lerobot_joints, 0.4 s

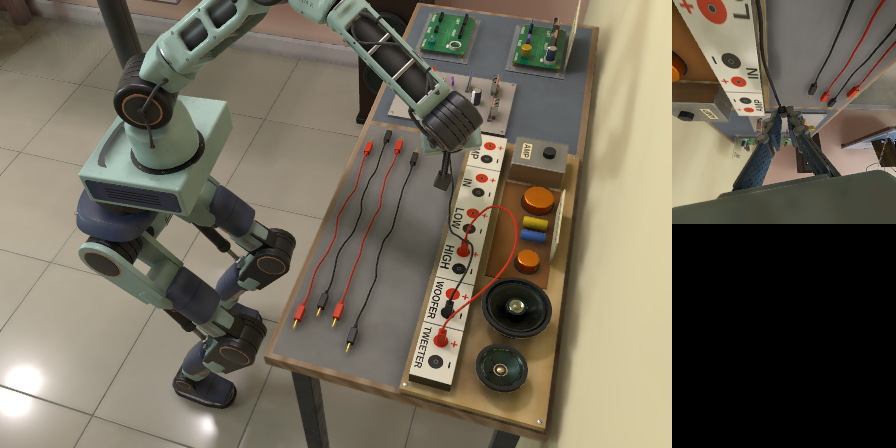R joints -12 44 -37 81 61 88 37, 585 75 948, -4 64 -77, -97 -22 -14, 11. Torso joints 276. Base. Camera 630 -831 1801, -19 61 -77, 97 24 -5
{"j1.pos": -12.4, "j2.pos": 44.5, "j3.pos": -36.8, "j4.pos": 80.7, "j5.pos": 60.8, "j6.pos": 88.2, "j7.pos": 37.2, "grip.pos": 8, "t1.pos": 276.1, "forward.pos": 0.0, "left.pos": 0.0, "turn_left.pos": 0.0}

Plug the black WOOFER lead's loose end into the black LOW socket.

{"j1.pos": -16.2, "j2.pos": 37.9, "j3.pos": -42.0, "j4.pos": 74.8, "j5.pos": 51.3, "j6.pos": 89.3, "j7.pos": 32.8, "grip.pos": 0, "t1.pos": 275.9, "forward.pos": 0.0, "left.pos": 0.0, "turn_left.pos": 0.0}
